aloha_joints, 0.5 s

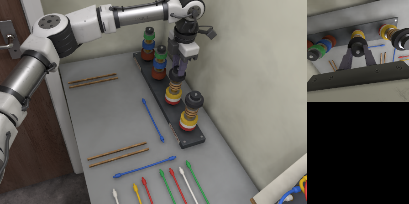R joints -30 97 84 71 -95 -98 167, 856 -66 994, 0 0 -100, -48 -88 0, 31. Torso joints 631. Base. Camera 250 -369 1555, 57 36 -74, 61 -79 8
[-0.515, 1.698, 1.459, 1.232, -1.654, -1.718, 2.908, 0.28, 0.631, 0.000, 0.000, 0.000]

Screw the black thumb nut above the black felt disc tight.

[-0.522, 1.696, 1.456, 1.240, -1.650, -1.711, 2.900, 0.40, 0.631, 0.000, 0.000, 0.000]
